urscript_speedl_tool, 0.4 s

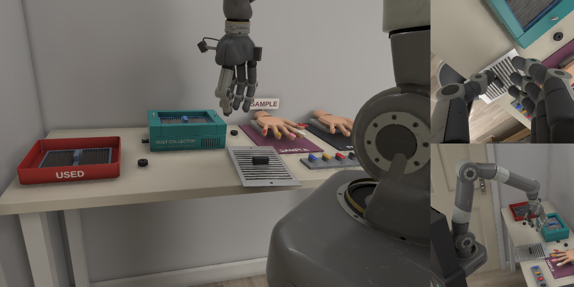R 55 189 760, 2 100 9, 48 -9 87, 27, tips 0 -26 176, 30 24 178, 0 24 178, -30 23 178. Base. Camera 347, 2 37 93, 100 -6 0

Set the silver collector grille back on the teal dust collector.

speedl(in_tool([-0.213, -0.059, 0.049, -0.04, 0.11, -0.92]), a=5)
rq_move(211)
set_thumb([0.000, 0.000, 0.000])
set_index([0.000, 0.000, 0.000])
set_middle([0.000, 0.000, 0.000])
set_ring([0.000, 0.000, 0.000])
set_base([0.000, 0.000, 0.000])
